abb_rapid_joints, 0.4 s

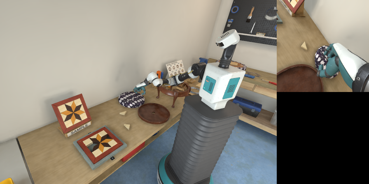R joints -4 50 124 19 -89 62, 410 -433 200, 0 0 -100, 76 -65 0, 25, tips 17 19 107, 17 74 108, 7 43 74, -10 40 66, -22 39 59. Torso joints 383. Base. Camera 902 664 884, -35 -80 -48, -93 36 7
MoveAbsJ [-4.4,49.6,123.6,18.6,-89.5,61.7], vmax, fine, tool0;
g_MoveTo 24.7;
Set_thumb [16.7,19.1,106.7];
Set_index [16.8,74.3,108.2];
Set_middle [6.6,43.4,73.8];
Set_ring [-10.2,40.2,66.0];
Set_little [-21.7,38.9,59.3];
Set_torso [382.9];
Set_base [0.0,0.0,0.0];

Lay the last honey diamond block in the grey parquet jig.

MoveAbsJ [-4.9,50.2,123.9,18.8,-89.2,62.2], vmax, fine, tool0;
g_MoveTo 24.6;
Set_thumb [16.7,19.0,106.7];
Set_index [16.8,73.8,108.1];
Set_middle [6.6,43.4,73.9];
Set_ring [-10.2,40.3,65.4];
Set_little [-21.4,38.9,59.4];
Set_base [-49.3,-22.4,-3.8];
